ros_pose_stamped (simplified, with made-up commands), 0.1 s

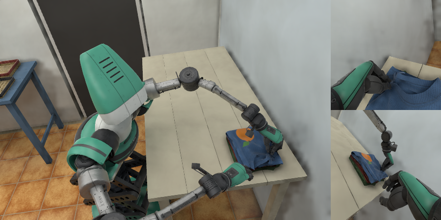R 635 -59 894, 23 33 -91, 54 74 40, 23, tips 15 28 124, 21 66 125, 4 66 125, -12 66 122, -27 68 109. L 769 140 856, 7 -1 -100, -98 16 -7, 0, tips 15 -38 126, 22 -51 126, 4 -50 126, -13 -47 122, -28 -49 110. Base. Camera 606 -648 1751, -29 71 -65, 95 29 -11
right_pose: {position: {x: 0.6346, y: -0.0588, z: 0.8945}, orientation: {x: 0.301, y: 0.931, z: 0.197, w: 0.062}}
right_gripper: {position: 0.0226}
right_thumb: {thumb_x: 0.0149, thumb_y: 0.0280, thumb_z: 0.1245}
right_index: {index_x: 0.0209, index_y: 0.0657, index_z: 0.1251}
right_middle: {middle_x: 0.0040, middle_y: 0.0655, middle_z: 0.1249}
right_ring: {ring_x: -0.0123, ring_y: 0.0660, ring_z: 0.1218}
right_little: {little_x: -0.0274, little_y: 0.0680, little_z: 0.1088}
left_pose: {position: {x: 0.7691, y: 0.1400, z: 0.8556}, orientation: {x: -0.647, y: 0.762, z: -0.026, w: 0.022}}
left_gripper: {position: 0.0000}
left_thumb: {thumb_x: 0.0147, thumb_y: -0.0376, thumb_z: 0.1263}
left_index: {index_x: 0.0220, index_y: -0.0512, index_z: 0.1259}
left_middle: {middle_x: 0.0035, middle_y: -0.0502, middle_z: 0.1258}
left_ring: {ring_x: -0.0125, ring_y: -0.0474, ring_z: 0.1221}
left_little: {little_x: -0.0277, little_y: -0.0488, little_z: 0.1095}
base: {forward: 0.0000, left: 0.0000, turn_left: 0.000}

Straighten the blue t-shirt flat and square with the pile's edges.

right_gripper: {position: 0.0225}
right_thumb: {thumb_x: 0.0149, thumb_y: 0.0281, thumb_z: 0.1245}
right_middle: {middle_x: 0.0041, middle_y: 0.0656, middle_z: 0.1249}
right_ring: {ring_x: -0.0123, ring_y: 0.0665, ring_z: 0.1213}
right_little: {little_x: -0.0280, little_y: 0.0676, little_z: 0.1096}
left_pose: {position: {x: 0.7699, y: 0.1378, z: 0.8585}, orientation: {x: -0.647, y: 0.762, z: -0.026, w: 0.022}}
left_thumb: {thumb_x: 0.0166, thumb_y: -0.0597, thumb_z: 0.1190}
left_index: {index_x: 0.0205, index_y: -0.0408, index_z: 0.1221}
left_middle: {middle_x: 0.0042, middle_y: -0.0448, middle_z: 0.1230}
left_ring: {ring_x: -0.0125, ring_y: -0.0477, ring_z: 0.1216}
left_little: {little_x: -0.0276, little_y: -0.0487, little_z: 0.1095}
base: {forward: 0.0001, left: -0.0001, turn_left: 0.000}
